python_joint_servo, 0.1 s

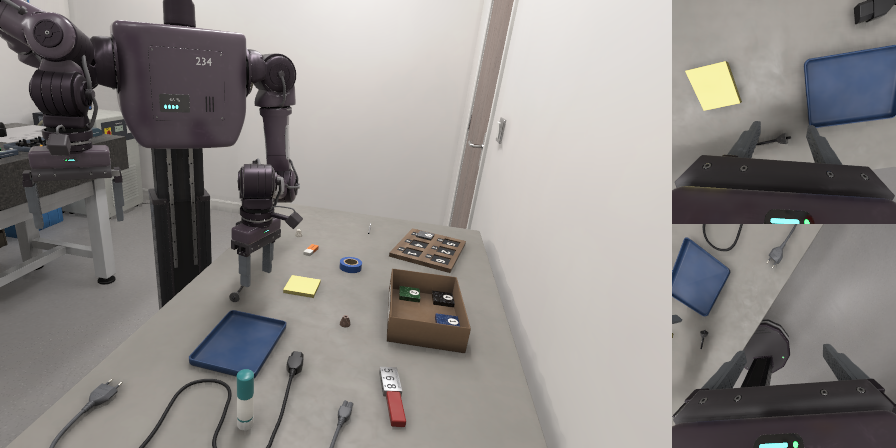R joints -36 131 36 130 -62 19 160, 376 -236 242, 0 0 -100, 0 -100 0, 110. L joints 3 5 -31 111 16 -112 51, 402 75 87, 0 0 -100, 57 -82 0, 66. Torso joints 785. Base. Camera 1181 -187 530, -81 47 -36, 47 88 8
right.servo_j([-0.635, 2.293, 0.623, 2.273, -1.084, 0.328, 2.794])
right.gripper.move(0.110)
left.servo_j([0.046, 0.090, -0.537, 1.939, 0.272, -1.947, 0.882])
left.gripper.move(0.066)
torso.move(0.785)
base.move(0.000, 0.000, 0.000)

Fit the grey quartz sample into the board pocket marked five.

right.servo_j([-0.607, 2.289, 0.631, 2.276, -1.101, 0.355, 2.792])
left.servo_j([0.058, 0.088, -0.538, 1.955, 0.265, -1.974, 0.891])
torso.move(0.763)
